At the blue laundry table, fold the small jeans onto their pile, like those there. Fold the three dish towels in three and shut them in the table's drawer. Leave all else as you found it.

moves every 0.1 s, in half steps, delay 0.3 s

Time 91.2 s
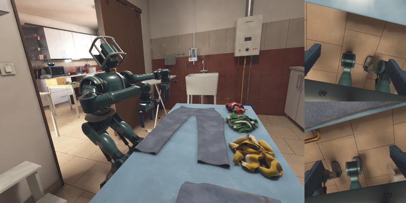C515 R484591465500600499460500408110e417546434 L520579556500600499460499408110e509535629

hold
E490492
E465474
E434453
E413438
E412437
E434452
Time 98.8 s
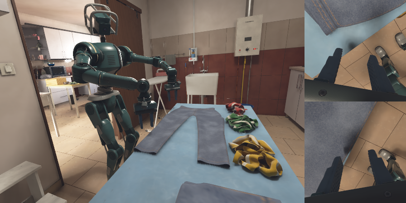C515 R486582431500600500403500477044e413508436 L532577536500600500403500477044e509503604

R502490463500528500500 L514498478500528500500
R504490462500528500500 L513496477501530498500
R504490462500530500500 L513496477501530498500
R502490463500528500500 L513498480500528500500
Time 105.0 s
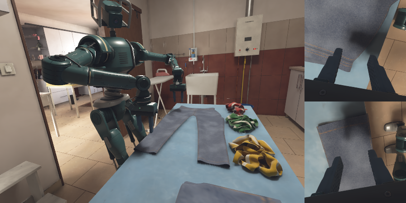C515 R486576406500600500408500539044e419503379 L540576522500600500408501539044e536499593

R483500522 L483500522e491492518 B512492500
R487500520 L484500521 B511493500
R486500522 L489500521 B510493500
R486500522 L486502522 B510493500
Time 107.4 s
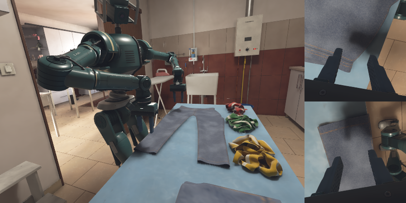C515 R487577406500600500408500539044e428504362 L540576522501600500408501539044e537496592

E516514
E545538
E578565
E602584
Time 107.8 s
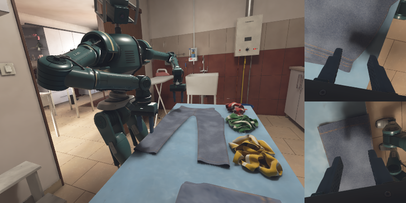C515 R487576406500600500408500539044e428504362 L540576522501600500408501539044e537496592

E607589
E592576
E560550
hold
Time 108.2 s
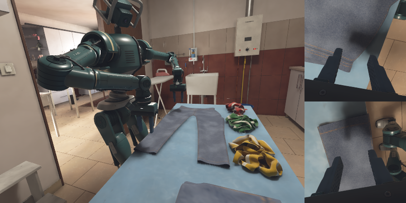C515 R487576406500600500408500539044e428504362 L540576522501600500408501539044e537496592

hold
hold
hold
hold
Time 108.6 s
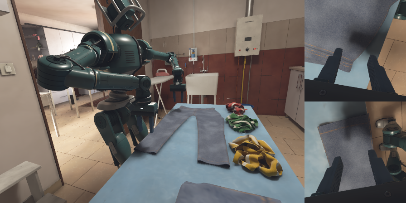C515 R487576406500600500408500539044e428504362 L540576522501600500408501539044e537496592

hold
R498508501 L500508500
R496516502 L500516500
R494526500 L503526501
R494536500 L503536501
R492544501 L502544499
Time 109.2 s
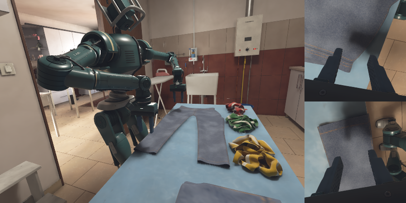C515 R486578406500600500408500539044e428505362 L540578522501600500408501539044e537497592

R490546502 L504548500
R490544502 L503544501
R492538501 L503538501
R496528500 L502530499
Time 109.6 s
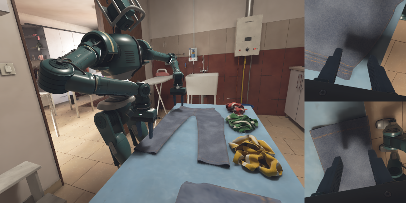C515 R485586406500600500408500539044e428508363 L541586522500600500408500539044e538500589

R496520500 L502520499
L500510500
L501510502501500502500
hold
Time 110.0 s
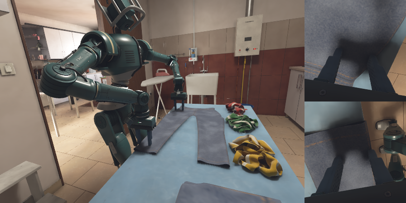C515 R483593407500600500408500539044e428510364 L541593522501600500408501539044e539503588

hold
hold
L500508500
L500506500
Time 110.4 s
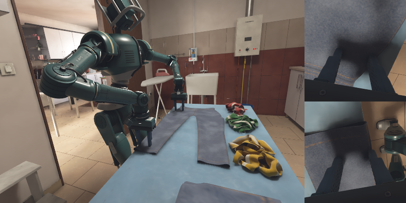C515 R483593407501600500408501539044e428510364 L541593522500600500408500539044e539503588

L500504500
hold
R497504499
hold
L500502500
hold
L500504500
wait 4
R498506501501502502490 L500504500500500500490
R500506500501502502490 L502504499500500500490
R501504497501500502490 L504504498500500500490
R503504497501500502490 L507504497
R505506496501500502490 L510504498
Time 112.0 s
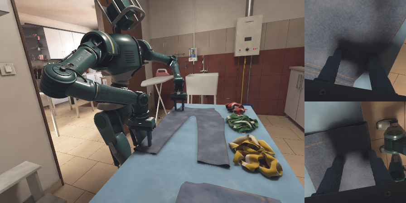C515 R483593407501600500408501539035e428510364 L541593522500600500408500539044e539503588

R505506496501500502490 L508504499501500502490
R505504496499500503490 L508504499501500502490
R505504496499500503493 L508504499502500499490
R503506497501500502495 L504504500502500499490
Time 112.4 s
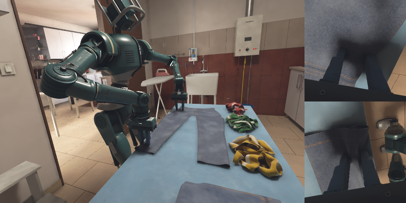C515 R485593406501600500408501539016e429510364 L542593521500600499408500539030e539503587

L503504501500500500490
R501504497 L501504502500500500492
L501504502503500501494
L501506502503500501495
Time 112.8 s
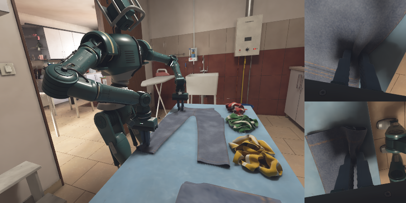C515 R485593406500600500408500539007e429510364 L543593521500600500408500539012e539503587

hold
L501504502
hold
hold
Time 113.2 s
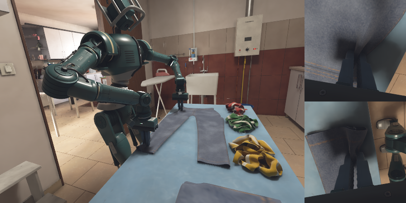C515 R486593406500600501408500539007e429510364 L543593521500600500408500540007e540503586

hold
R503496497 L503498501
R505488496 L506490500
R510476494 L510478498
R514466492 L514470497
R519458492498500501500 L517464493500498500500
R522456491 L520462492
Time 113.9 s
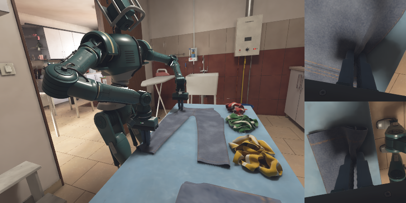C515 R486591405500600501408500539007e430510364 L544591520500600500408500540007e540502587

R528456489 L522464491
R530458488 L524466490
R531458487 L526468489
R535460486 L526472489
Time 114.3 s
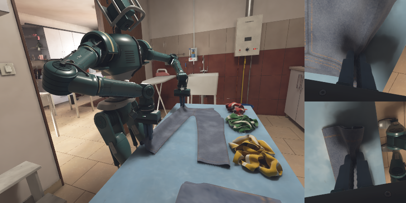C515 R491582403500600500408500539007e431507363 L548583519500600500408500539007e540499587

R539464484 L528474489
R539468484 L530476488
R541472483 L530480488
R542478481 L530482488
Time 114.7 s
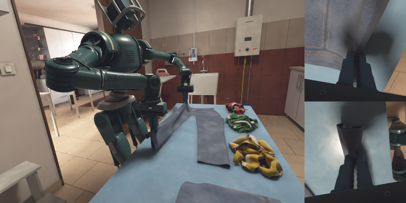C515 R498573400500600500408500539007e435505363 L553577517500600500408500539007e542497585

R542482481 L531484487
R544482482 L531488487
R546484481 L531488487
R548486480 L533490486e512490482
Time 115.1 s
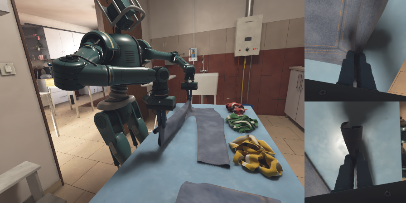C515 R507567397499600500408500539007e441505363 L560573514500600500408500539007e544496582

R544490482 L531492487
R539494484499500498500 L526494489
R530498488 L520496492
R522498491 L516498496
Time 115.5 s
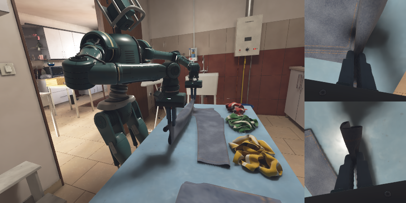C515 R517564392499600500408499539007e449506364 L567570511500600500408500539007e546495578

R511498495
L502500499
R499500498
hold
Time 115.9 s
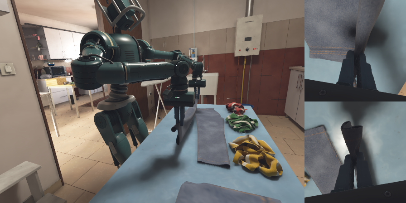C515 R523563390500600500408500539007e452506365 L571570509500600500408499539007e547495576

hold
hold
hold
hold
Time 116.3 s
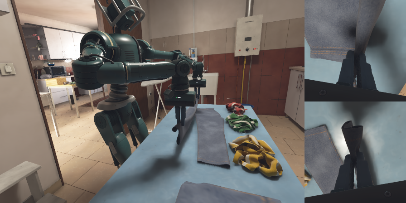C515 R523563390500600500408500539007e452506365 L571570509500600500408500539007e547495576

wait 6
R504504498 L502500499
R511508495501500502500 L506500498502500504500
R517512493502500504500 L511502495503500507500
R521514489502500506500 L515504494504500509500
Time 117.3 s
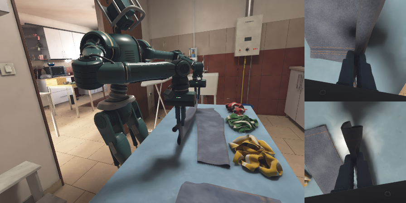C515 R523564390500600500408500539007e452506365 L571570509500600500408500539007e547495576

R527520487502500506500 L517506493504500509500
R531522487502500506500 L520508492505500511500
R531524487501500508500 L520512490505502511500
R531524485501500508500 L520512490505502511500
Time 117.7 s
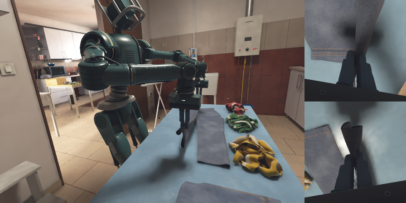C515 R528567387496600502408496539007e457508367 L574571508493600503408493539007e549496572

R531524485502500506500 L520512492505500511500
R529524486502500506500 L521514494507500512500
R530526488502500506500 L520516492507500512500
R530526488502500506500 L522518491505500511500
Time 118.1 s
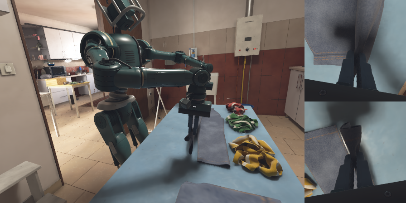C515 R535573384491600504409490539007e466510371 L578573506484599506409483539007e552498564

R528526489502500506500 L522520491505500511500
R528528489502500506500 L522522491505500513500
R530530488502500506500 L522526491507500512500
R530528488500500506500 L524526490506500510500
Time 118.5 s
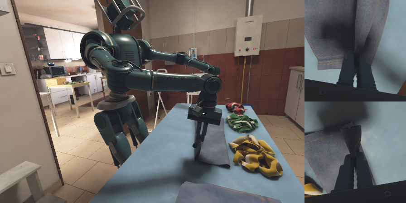C515 R541578382486599506409485539007e474512377 L583578504475596511412472538007e553501553

R525524488500500506500 L523526493505500511500
R520522490502500504500 L519524494504500509500
R514518492502500504500 L515518494502500506500
R510512494 L509512496503500503500
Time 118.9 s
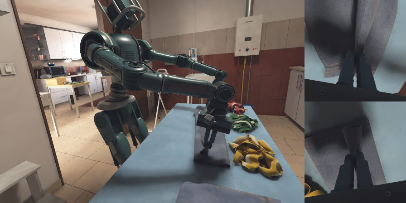C515 R547584379481598508410479538007e485512387 L588584502465592515415462537007e552506537

hold
R502502499
hold
hold
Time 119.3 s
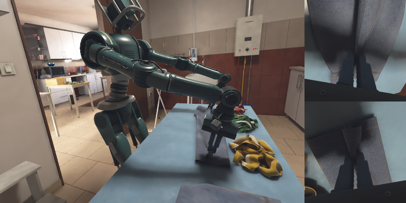C515 R549587378479597509410477538007e492512394 L589587501461591517417458536007e550509525

R502496499500500500540 L504496500500500500540
R501492497500500500540 L504492500499500498540
R502488499500500500540 L504488498497500497540
R500484500499500498540 L502486499496500495540
R501480502498500496535 L502482499498500494540
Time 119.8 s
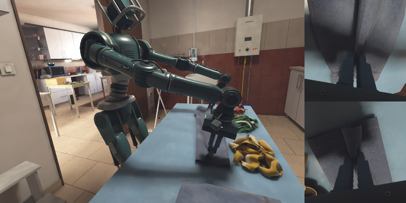C515 R549587378479597509410478538018e492512394 L590586501462591517416458536007e550509526

R499478498498500496500 L500478500497500493540
R502478499498500496500 L502478499497500493540
R502476499498500496500 L503478501497500493540e506476536
R500478500498500496500 L500478500497500493500
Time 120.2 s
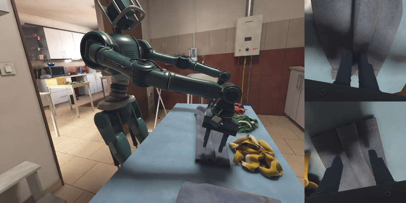C515 R550583378481598508410479538054e489511390 L590583500465593515415462537021e552506535

R498478501498500494500 L500478500496500491500
R496478500498500494500 L498478501496500491500
R496478500498500494500 L498478501496500491500
R494478500500500494500 L497478503496500491500
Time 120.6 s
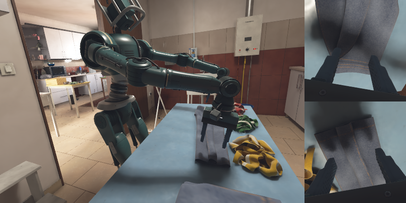C515 R550578378484599506409483539066e485509385 L591578500472595512413469538057e554501542

R492476501500500494500 L497480503494500492500
R492478501498500496500 L497480503495500493500
R494482500498500496500 L496484502498500494500
R496488500498500496500 L496488502498500494500
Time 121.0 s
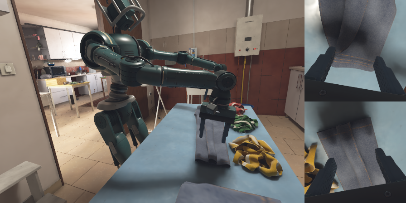C515 R548573378489599505409488539066e480508380 L590573501479597509411477538066e554498550

R496492500 L499492503
L500496500499500498500
hold
L500500500
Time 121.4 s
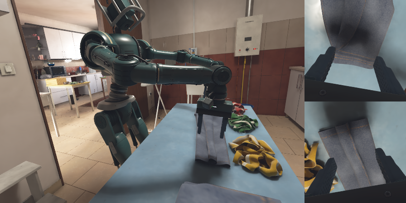C515 R547570378492600503408491539066e477507377 L590569501484598507410482539066e554496554

hold
R500500500500500500540 L498500501500498500540
R499500503499496498540 L497500497500496500540
R499500507499492498540 L493500494499492498540
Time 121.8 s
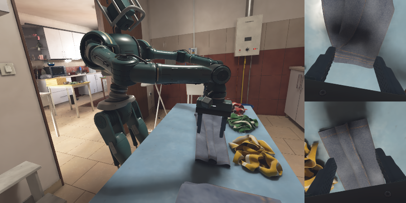C515 R547569378492600503408491539066e477507377 L590569501484598507410483539066e554496554

R496500510499486498533 L490502491498486496535
R495500515499480498500 L487502490500480496500
R495502519499474498500 L483502485500474496500
R493504520501472497500 L482504482500472494500e499498507
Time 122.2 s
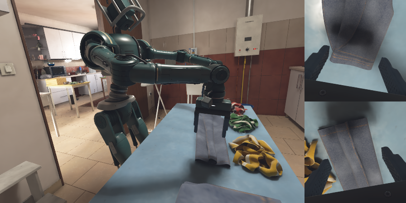C515 R547569379493600502406492533095e476507376 L588569500485599505407484533093e554496555

R493504520500472496500 L482506483500472494500e499498507
R495506519498472496500 L482504483498472494500e502496504
R496506521498472496500 L482506482498472496500
R496506521500472496500 L484506481500472496500
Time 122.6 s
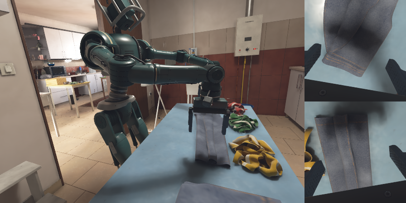C515 R545570384495600501401495514110e474507375 L585570497489599503402488513110e554496557

R497506519501470497500 L484506481500470494500
R497506519499470498500 L484508481500470494500
R498506520498472496500 L484510481498472494500
R497508519498472496500 L484510481500472494500
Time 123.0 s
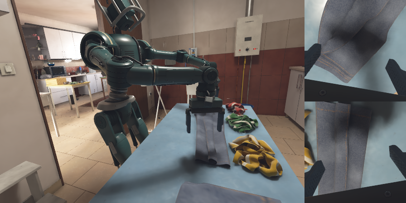C515 R544571388497600499400497492110e473508375 L581571493492600500401492491110e554496557

R499510518500472496500 L484508481500472494500
R499510518500472496500 L484510481500472494500
R499510518499472498500 L484512481500470494500
R501510517499472498500 L485510478498472494500
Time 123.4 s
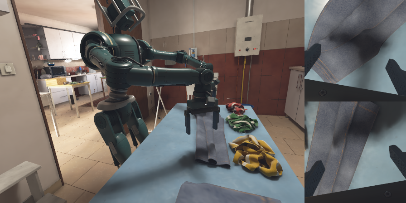C515 R544573392500600498405500470110e472509374 L577573488497600498405497470110e554497556

R501512519500472496500 L485510478498472494500
R501512517500472496500 L485512480500472494500
R500512515498472496500 L485512480500472496500
R502512516497470499500 L485514478498470496500
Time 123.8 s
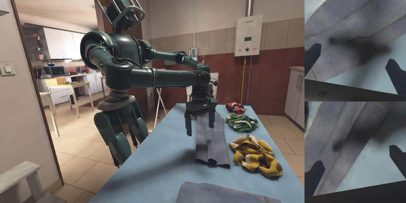C515 R544575396503600498413502450110e472510375 L574575484502600497413500450110e554499554

R502516516497470499500 L485516478497470497500e500506485
R502518516497472499500 L485520478497472499500
R502524516497470499500 L486524477497472499500
R502526516499470498500 L486526477497470499500
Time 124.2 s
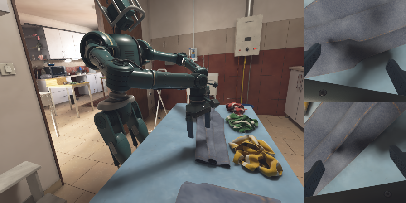C515 R545578400505600497426502432110e472511375 L570578480505600497427502432110e554501551

R502528514499472498500 L486528477497470499500
R501530513497472499500 L486530477497472499500
R503530512497474499500 L487528479497474497500
R505524511497478499500 L488524481497478499500
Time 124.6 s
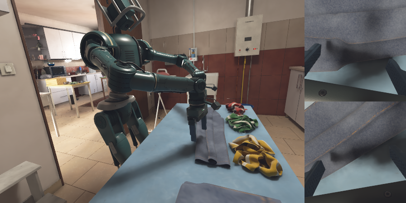C515 R545584403507600497443502418110e473513377 L567584475506600497444501417110e553505546

R504518509497484499500 L492518486497484499500
R500514506499488498500 L494512490497488499500
R501506502500494500500 L496508495
R500502500
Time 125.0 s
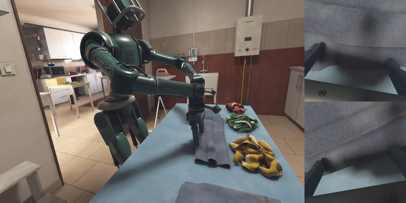C515 R546589405508600496458500409110e475515379 L565589471508600497459500409110e552510542

hold
hold
R504498498 L506498500
R507496497 L510496498
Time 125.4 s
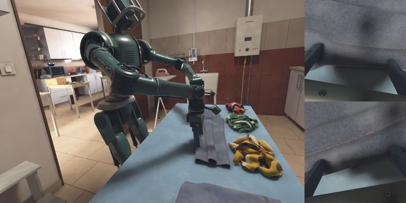C515 R546590406508600497460500408110e475515379 L564590470508600496461500408110e551510542

R513496495 L515494494
R517496493500498500500 L520494492
R519496492 L524496490
R520498492 L525498488
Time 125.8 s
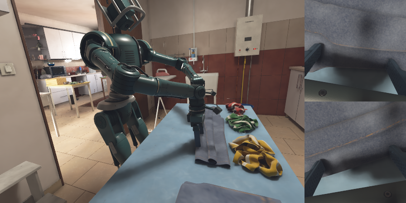C515 R547590405508600497460500408110e476515380 L566590469508600496461500408110e551510541

R522498491 L527498487e503492475
R522498491 L530498488
R520500492 L530498488
R520500492 L530498488
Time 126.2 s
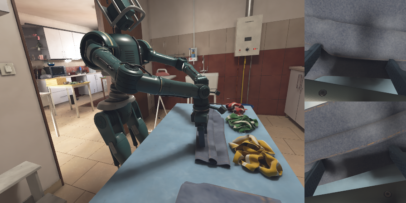C515 R552589403508600497461500408110e479514382 L572589467508600496461500408110e552509537

R520498492 L528498489
R522498491499500498500 L528498489
R524498490498500496500 L530498488500500496500
R524498490498500494500 L530496488500500494500
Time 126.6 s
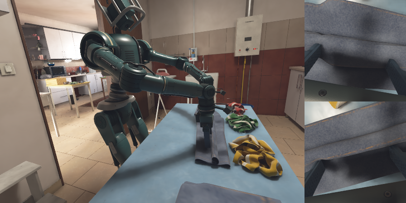C515 R556589401508600497461500408110e482514385 L578589464508600496461500408110e551509533

R524496490497500493500 L531494487497500493500
R524496490496500491500 L531494487497500493500
R524494490497500493500 L530494488497500493500
R524494490497500493500 L529494486497500493500
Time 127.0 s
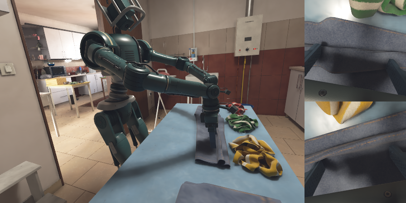C515 R561588399511599495461500408110e484514387 L584588461511599496461500408110e551509529

R522494491497500493500 L528494489497500493500
R519496492498500494500 L522494491497500493500
R515496494498500496500 L517496493
R509498496498500496500 L513498495498500496500
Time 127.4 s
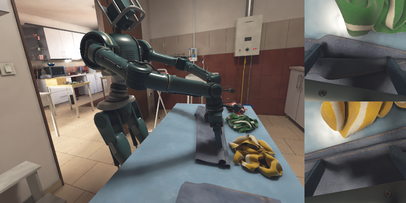C515 R566587397517598493461500408110e486513388 L591587459516598493461500408110e550509525

hold
hold
R500500500 L500500500
hold
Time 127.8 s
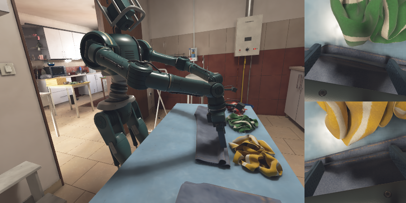C515 R569587396519598492461500408110e487513388 L593587458519598492461500408110e550509524

hold
R498494496501500502460 L499492509499500503460
R494486492503500501460 L499484518500500504460
R489478485505502502460 L499476530498500505460
R484472481506500504460 L497470540497502508460e515478552
R479472476507500506500 L498470553497500510500
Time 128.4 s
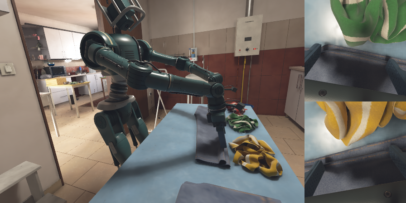C515 R568586395519598493461500408102e486512387 L593585459518598492461500408101e550508527

R478478472509500505500 L496476560497500510500
R477488470510500504500 L495486562497500510500
R475496471510500504500 L494496565496500510500
R473500470510500503500 L494502569496502510500
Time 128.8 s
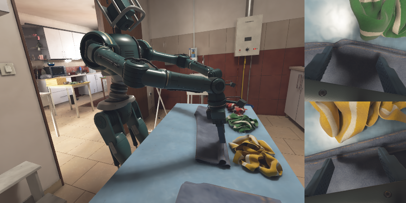C515 R564580391516599497461504408066e482510383 L593579469513599490461496408065e553504539

R472500468510500503500 L494502569496502510500
R472500468510500503500 L494502569495500509500
R472500468510500503500 L495502571495500509500e487492564
R471500471508498503500 L495502571496500510500
